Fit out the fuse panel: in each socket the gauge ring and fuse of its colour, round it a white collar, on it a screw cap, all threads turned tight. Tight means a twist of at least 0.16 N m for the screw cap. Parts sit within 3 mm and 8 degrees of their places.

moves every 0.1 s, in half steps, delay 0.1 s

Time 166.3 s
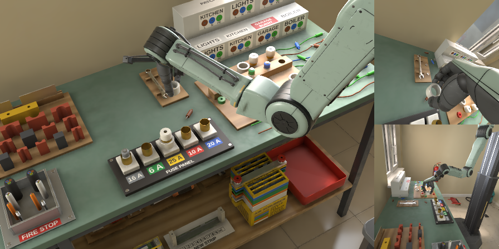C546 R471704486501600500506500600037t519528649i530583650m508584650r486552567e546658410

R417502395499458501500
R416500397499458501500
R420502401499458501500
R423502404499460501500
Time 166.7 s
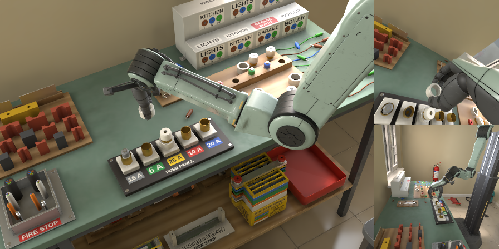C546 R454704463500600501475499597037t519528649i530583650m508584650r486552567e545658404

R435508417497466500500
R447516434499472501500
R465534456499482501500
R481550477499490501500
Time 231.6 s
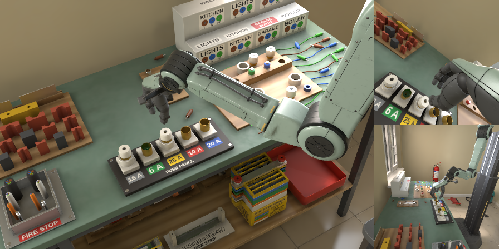C546 R472707471499600500454500589031t519531648i531581650m508581650r487548579e562662400

R593498585
R592500586
R593502585
R594500587501502499500
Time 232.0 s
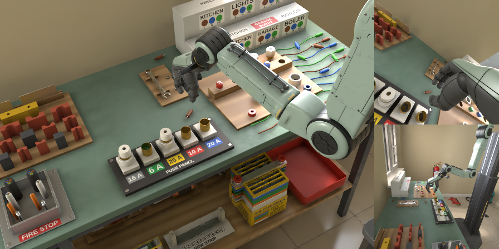C546 R493706490499600500454500589031t519531648i531581650m509581650r487548579e567663402

R594500587
R593500585
R593500585
R594498587501502499500
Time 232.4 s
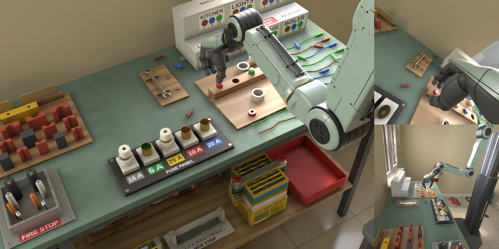C546 R513706509499600500455500589031t519531648i531581650m509581650r487548579e568662408

R592500586
R588506582
R582516576
R567532563
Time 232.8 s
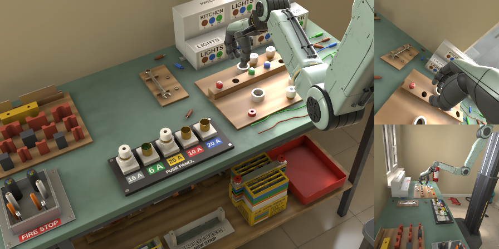C546 R532708528500600499455500589031t519531648i531581650m509581650r487548579e569660420

R550548546501502499500
R532556527
R516554512
R504536504
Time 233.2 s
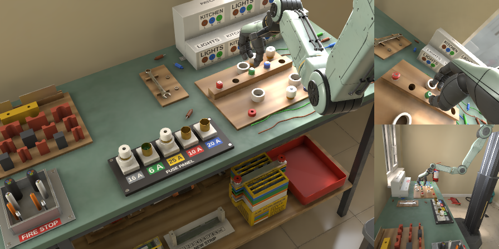C546 R541719536500600499456501590031t519531648i531581650m509581650r487548579e570658426

R499518501
hold
R499502499
hold
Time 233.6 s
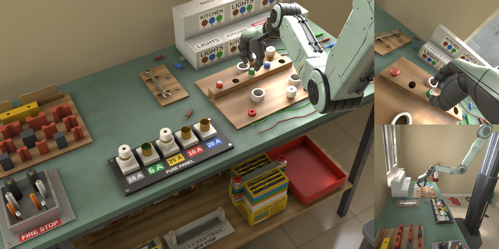C546 R541722536500600500456500590031t519531648i531581650m509581650r487548579e570658426

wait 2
R499506499
R499514499t501503500i500498500m500498500
R499524499t500501500
R500532500t500501500i500499500m500499500
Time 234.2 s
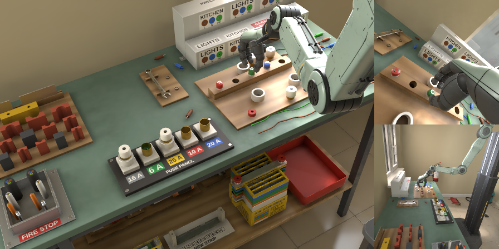C546 R540724536500600500456500590028t520532648i531580650m509580650r487548579e570658426

R501528499t500505499i499497499m500497499r500500499
R500518500t500501500i499500500m499500500r500500501
Ri500501500m500501500r500500501
Rt500498501
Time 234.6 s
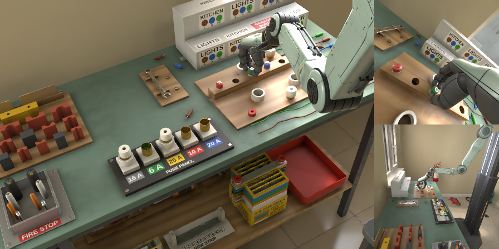C546 R540729536500600500456500590024t520535648i530578650m508578649r487548579e570657427

hold
hold
Rt500502500i500499500m500499500
Rt500505500i500496500m500495500
Rt500506500i500496500
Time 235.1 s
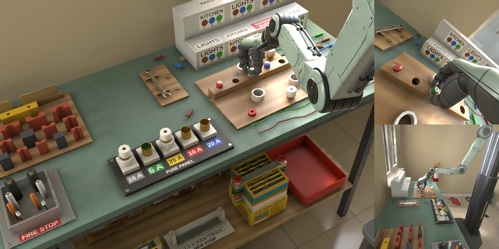C546 R540729536500600500456500590024t520535649i531578650m508578650r487548580e570657427

Rt500505500i500496500m500495500
Rt500505500i500496500m500495500
Rt500499500i500496500m499500500
Rt500499500i500495500m500501500
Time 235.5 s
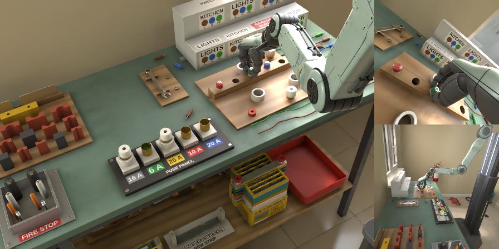C546 R540729536500600500456500590016t520538649i531573650m508574650r487548580e570657427

Rt500504499i500499500m500498499
Rt501509498m500496499r500500498
Rt501510498i499500499m500496499r500500496
Ri499497499m500496499
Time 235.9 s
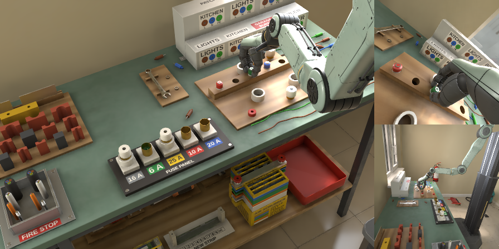C546 R540729536500600500456500590014t520540649i531573650m508574650r487548578e570657427

R500492500m500495498r500500496
R500482500r500500497
R500466500r500500497
R500456500r500500497
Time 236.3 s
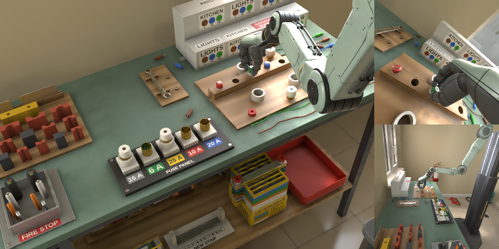C546 R540725536500600500456500590014t520540649i530573650m509574650r487548574e570658426

R500462500r500501497
R500476500t500508498r500501497
R500488500i500496499r500501497
Rr500501498
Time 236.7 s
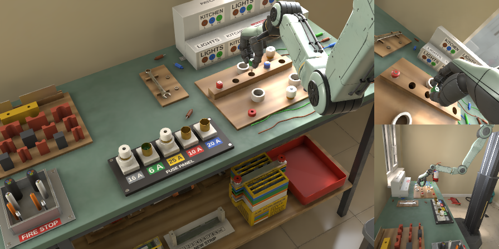C546 R540719536500600500456500590014t520540649i531573650m508574650r487550570e570658426

hold
Rt501509497r500502499
R500498500m499495498
R499494499i499496498
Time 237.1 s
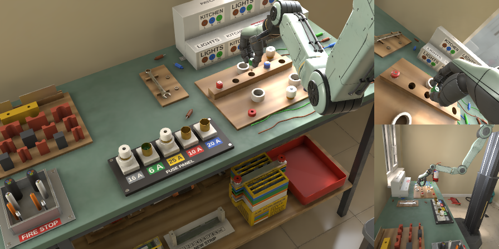C546 R540719536500600500456500590013t520541649i531573650m508574650r487552568e570658426

R497484497
R490464490
R478442480
R461432463t500510497m500495498
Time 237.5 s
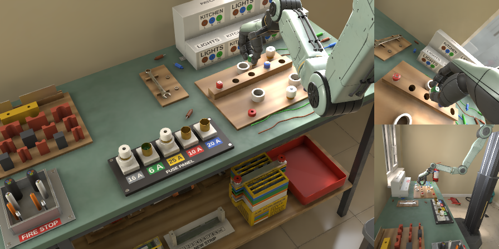C546 R538711533500600500456500590013t520541649i531573649m508573650r487552568e570659423

R443432447i499495499
R427446432
R414468422
R408486417499498501500
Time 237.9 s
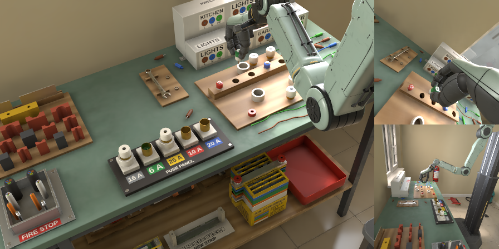C546 R523700519500600501456500590013t519541648i531573650m508573650r487552568e568661414

R405496414
R406500413
R408502414
R408500414
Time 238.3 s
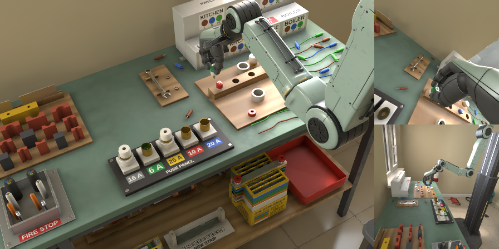C546 R503699499500600501456499590013t519541648i531573650m508573650r487552568e567662405

R408500414497498500500
R407500415
R407502415499498501500
R407500415
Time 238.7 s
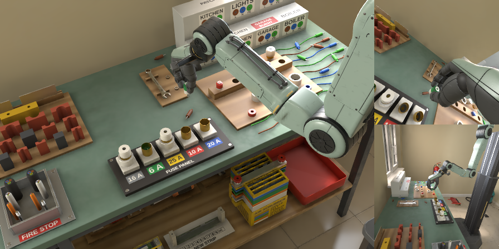C546 R482699480500600500455500589013t519541648i531573650m508573650r487552568e564663401

R409500415
R414504419
R420512428500498500500
R433528440
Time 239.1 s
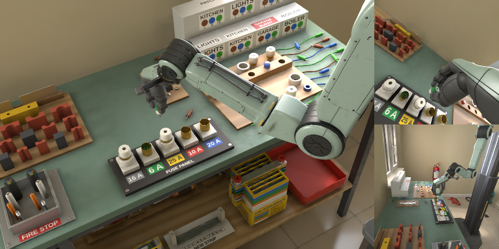C546 R464700462501600501454500589013t519541648i531573650m508573650r487552568e557662401

R450546454
R471554473
R485550486
R497536494
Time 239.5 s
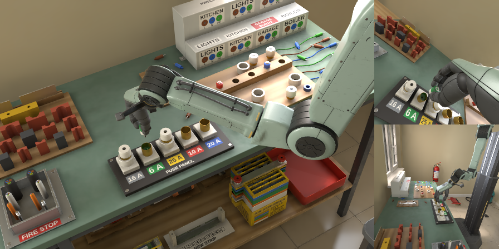C546 R456711454501600501454500589013t519541648i531573650m508573650r487552568e554661400

R501518499
R501506501
hold
hold
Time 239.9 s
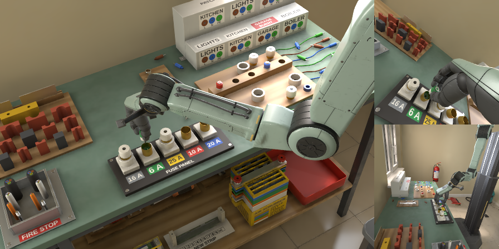C546 R456714454500600500454500589013t519541648i531573650m508573650r487552568e554661400

R500500500
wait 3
R500504500
R500510500
R501516501
R501522501
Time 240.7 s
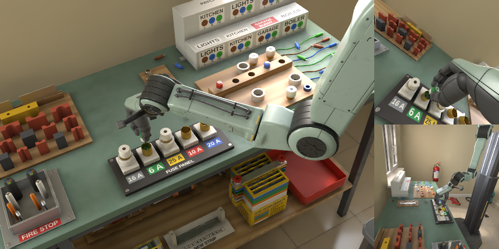C546 R456715454500600500454500589013t519541648i531573650m508573650r487552568e555661400

R500526500
R500526500
R500526500
R500524500
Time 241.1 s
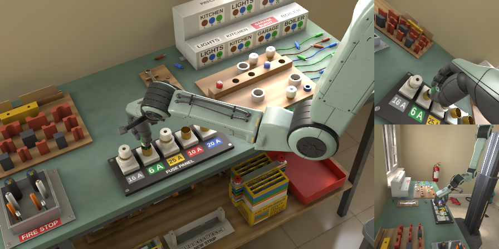C546 R456721454500600500454500589013t519541648i531573650m508573650r487552568e554661400

R500518500
R500510500t501509498i498494498m500494498
R500506500
hold
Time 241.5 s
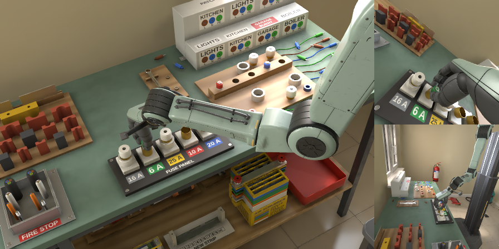C546 R456725454500600500454500589013t519540649i530572650m508573650r487552568e554661400

hold
Rt501508498i500496499m500496499
Rt500503500i500499500m500499500
Rt500499500i500501500m500501500
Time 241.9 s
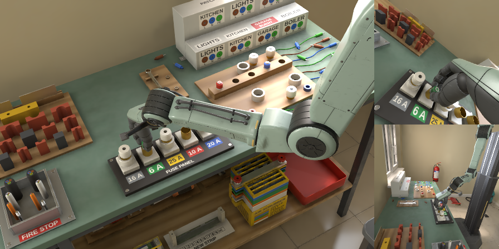C546 R456725454500600500454500589014t520540649i530572650m508573650r487552568e554661400

hold
R500500500t500499500i500501500m500501500
R500498500500502500500t500499500i500501500m500501500
R500494500500500500500t500497500i500503500m500503500
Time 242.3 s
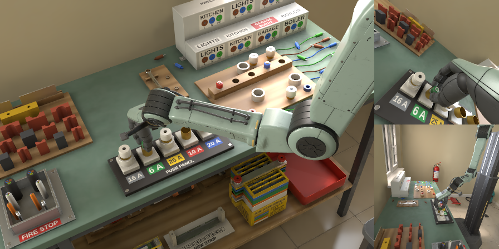C546 R456725454500600500454500589017t519538649i530574650m508574650r487552568e554661400

R500486500t500493500i500507500m500507500r500499503
R506466503t500491499i500510500m500509500r500499506
R510444507t500490499i500511500m500511500r500499506
R523434516500502500500t500490500i500511500m500511500r500499506
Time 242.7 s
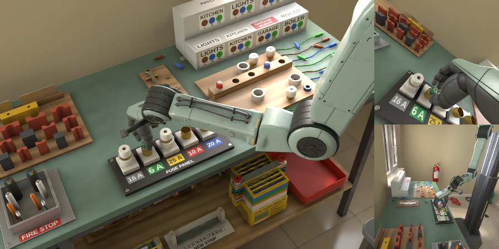C546 R457719455500600500454500589033t519530649i530583650m508582650r487551572e555661400

R539436526500504500500i500507500m500507500r500498505
R561454538499504499500i500503500r500498505
R580474550499506499500
R593488559500508500500
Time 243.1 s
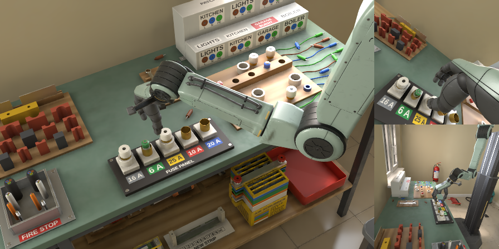C546 R467707462500600500457500590050t519522649i530591650m508591650r487548579e562663399

R600496563500510500500
R603500566501510499500
R603502566501508499500
R603502566501508499500
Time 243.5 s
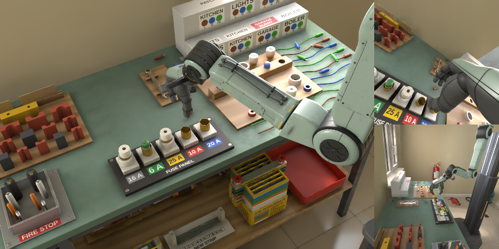C546 R489706476500600500463500593050t519522649i530591650m508591650r487548580e571663396

R603500566501510499500
R603500566501510499500
R603500566501510499500
R603500566501510499500
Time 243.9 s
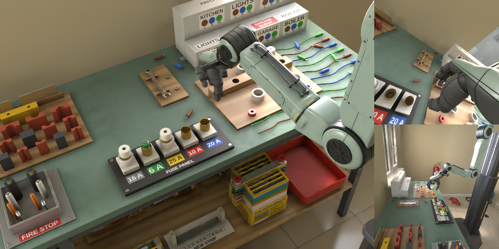C546 R511706491499600500469500595050t519522649i530591650m508591650r487548580e574664394

R603502566501510499500
R595510562501508499500
R587520556501508499500
R571536544500508497500
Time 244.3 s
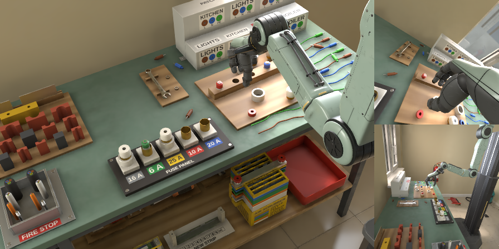C546 R533708505499600500475500597050t519522649i530591650m508591650r487548580e573663398

R553550534
R530554520501502499500
R515550511
R504534504
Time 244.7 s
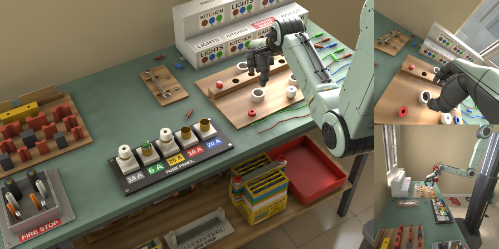C546 R543718512499600499478501598050t519522649i530591650m508591650r487548580e573663400

R500516500
hold
R500502500
hold
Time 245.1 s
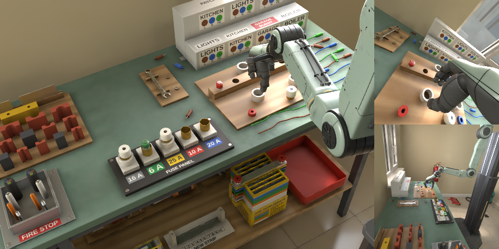C546 R544722512500600500478500598050t519522649i530591650m508591650r487548580e573663400

hold
hold
R499506499
R500514500
R499526501
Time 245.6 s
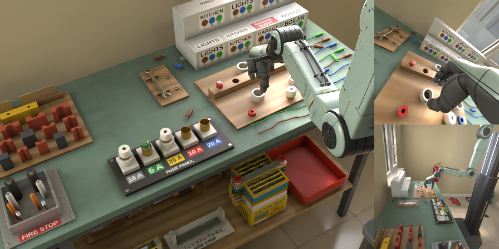C546 R543723512500600500478500598050t519522649i530591650m508591650r487548580e573663400

R499534501
R500540500
R500538500
R500528500
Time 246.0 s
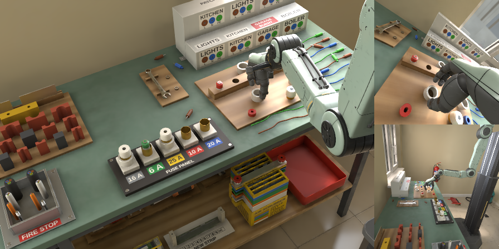C546 R543731513500600500478500598050t519522649i530591650m508591650r487548580e573663401

R500518500
hold
hold
hold
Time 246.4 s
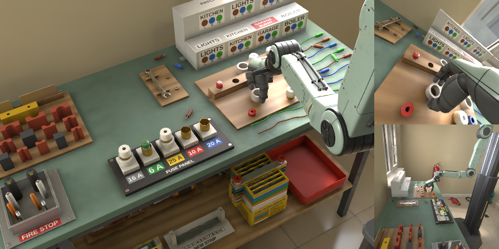C546 R543734513500600500478500598050t519522649i530591650m508591650r487548580e573663401

hold
Rt500506500i500497500m500496500
Rt500507500i500495500m500495500
Rt500507500m500495500
Rt500506500i500495500m500495500
Rt500500499i500495500m500495500
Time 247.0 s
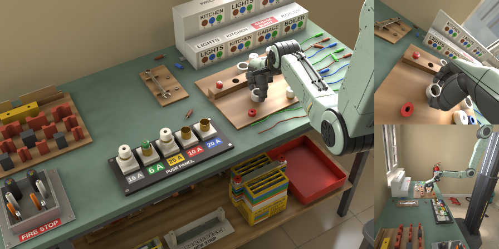C546 R543734513500600500478500598039t519528649i530587650m508586650r487548580e573663401

Rt500502499i500499500m500499500
Rt501507498i500499499m500499499r500500499
Rt501512498i500498499m500498499r500500496
R500496500t501512498i500496499m500496498
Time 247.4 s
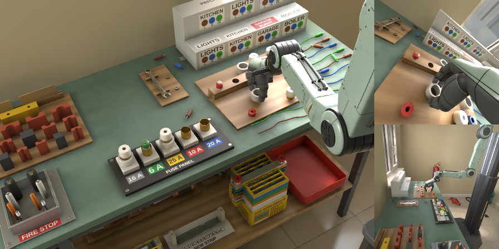C546 R543734513500600500478500598037t519529648i531586650m508585650r487548579e573663401

R500488500i499495499r500500496
R500474500t501509498m500495498r500500497
R500460500r500500497
R500458500r500500497
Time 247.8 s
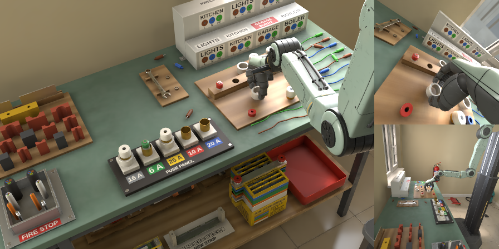C546 R543730513500600500478500598036t520530648i531586650m508585649r487548574e573663401

R500468500r500501497
R500482500
Rt500509498r500501497
hold
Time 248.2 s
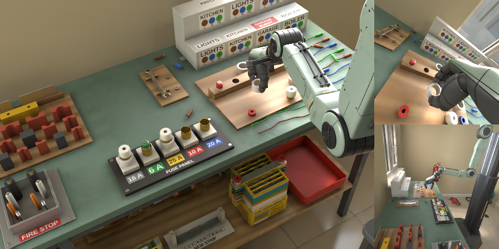C546 R543724513500600500478500598036t520530648i530586650m508585649r487549571e573663400

hold
R499492499r499502499
R497482497
R487462493
